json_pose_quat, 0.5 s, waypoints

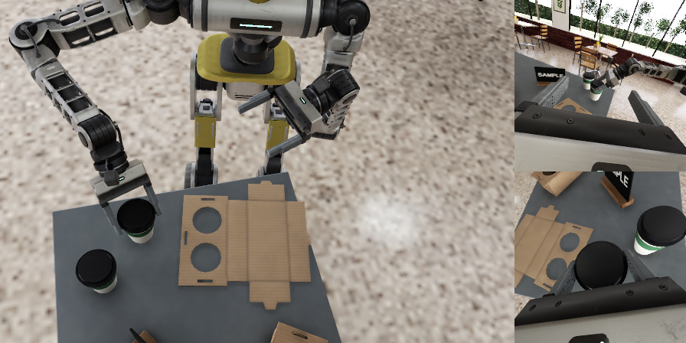R 518 -243 111, 59 37 -72, 53 -85 0, 81. L 387 6 289, 50 -86 -11, -86 -51 0, 110. Base. Camera 946 -73 1085, -50 8 -86, 0 100 9
{"right": {"position": [0.518, -0.243, 0.111], "rotation": [0.104, -0.891, -0.258, -0.359], "gripper": 0.081}, "left": {"position": [0.387, 0.006, 0.289], "rotation": [0.332, 0.648, -0.370, 0.577], "gripper": 0.110}, "base": [0.000, 0.000, 0.000]}

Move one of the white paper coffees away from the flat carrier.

{"right": {"position": [0.511, -0.343, 0.111], "rotation": [0.122, -0.878, -0.301, -0.353], "gripper": 0.079}}
